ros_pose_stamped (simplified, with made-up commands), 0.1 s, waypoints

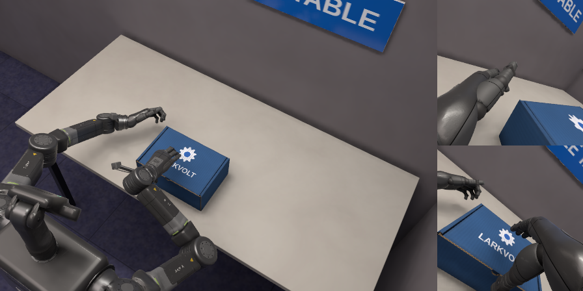R 510 25 981, 34 4 -94, 93 10 34, 96, tips 15 -12 123, 21 106 124, 4 106 125, -13 107 122, -28 105 102. L 700 183 905, 16 -93 -34, -96 -6 -27, 0, tips 65 -96 80, 23 -80 105, 4 -84 111, -13 -78 106, -31 -68 91. Base. Camera -141 -565 2297, 52 29 -81, 54 -84 4
right_pose: {position: {x: 0.5098, y: 0.0249, z: 0.9811}, orientation: {x: 0.657, y: 0.733, z: 0.130, w: 0.115}}
right_gripper: {position: 0.0960}
right_thumb: {thumb_x: 0.0148, thumb_y: -0.0123, thumb_z: 0.1229}
right_index: {index_x: 0.0210, index_y: 0.1060, index_z: 0.1241}
right_middle: {middle_x: 0.0039, middle_y: 0.1065, middle_z: 0.1253}
right_ring: {ring_x: -0.0126, ring_y: 0.1068, ring_z: 0.1217}
right_little: {little_x: -0.0280, little_y: 0.1049, little_z: 0.1019}
left_pose: {position: {x: 0.6998, y: 0.1832, z: 0.9053}, orientation: {x: 0.544, y: -0.614, z: 0.487, w: 0.302}}
left_gripper: {position: 0.0000}
left_thumb: {thumb_x: 0.0647, thumb_y: -0.0958, thumb_z: 0.0796}
left_index: {index_x: 0.0231, index_y: -0.0799, index_z: 0.1049}
left_middle: {middle_x: 0.0044, middle_y: -0.0842, middle_z: 0.1109}
left_ring: {ring_x: -0.0132, ring_y: -0.0783, ring_z: 0.1058}
left_little: {little_x: -0.0314, little_y: -0.0682, little_z: 0.0910}
base: {forward: 0.0000, left: 0.0000, turn_left: 0.000}

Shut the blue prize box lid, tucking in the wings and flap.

right_pose: {position: {x: 0.4977, y: -0.0049, z: 0.9999}, orientation: {x: 0.667, y: 0.728, z: 0.117, w: 0.109}}
right_gripper: {position: 0.0955}
right_thumb: {thumb_x: 0.0148, thumb_y: -0.0122, thumb_z: 0.1233}
right_index: {index_x: 0.0210, index_y: 0.1054, index_z: 0.1243}
right_middle: {middle_x: 0.0039, middle_y: 0.1058, middle_z: 0.1256}
right_ring: {ring_x: -0.0125, ring_y: 0.1059, ring_z: 0.1219}
right_little: {little_x: -0.0281, little_y: 0.1050, little_z: 0.1020}
left_pose: {position: {x: 0.6864, y: 0.2139, z: 0.9237}, orientation: {x: 0.543, y: -0.614, z: 0.486, w: 0.303}}
left_thumb: {thumb_x: 0.0644, thumb_y: -0.0956, thumb_z: 0.0802}
left_middle: {middle_x: 0.0043, middle_y: -0.0843, middle_z: 0.1109}
left_ring: {ring_x: -0.0131, ring_y: -0.0780, ring_z: 0.1054}
base: {forward: 0.0003, left: 0.0000, turn_left: 0.000}
